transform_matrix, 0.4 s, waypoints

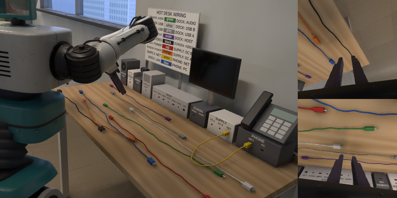R 553 -148 856, 38 -34 -86, 67 74 0, 25. L 528 167 862, 44 26 -86, -51 86 0, 25. Base. Camera -636 -648 1284, 90 27 -34, 31 -95 6
right matrix: -0.637 0.670 0.381 0.553 0.578 0.742 -0.339 -0.148 -0.510 0.004 -0.860 0.856; gripper: 0.025
left matrix: -0.742 -0.510 0.436 0.528 -0.441 0.860 0.256 0.167 -0.505 -0.002 -0.863 0.862; gripper: 0.025
base: 0.000 0.000 0.000

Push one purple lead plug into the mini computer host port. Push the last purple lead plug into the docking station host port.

right matrix: -0.637 0.670 0.381 0.553 0.578 0.743 -0.339 -0.147 -0.510 0.004 -0.860 0.857
left matrix: -0.743 -0.511 0.432 0.529 -0.442 0.859 0.258 0.166 -0.503 0.001 -0.864 0.861
base: 0.033 0.001 0.104
